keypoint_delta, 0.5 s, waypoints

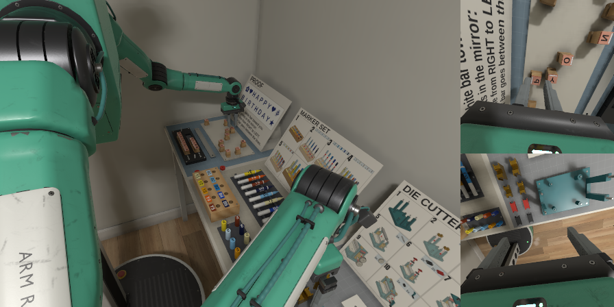R 136 473 264, 0 100 0, 34 0 -94, 110. L 16 682 1201, 0 100 0, -93 -1 -37, 25. Base. Camera 740, 1 59 81, 100 -1 0

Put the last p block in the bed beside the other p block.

R501500500 L503529502501500500501500500 B500500500
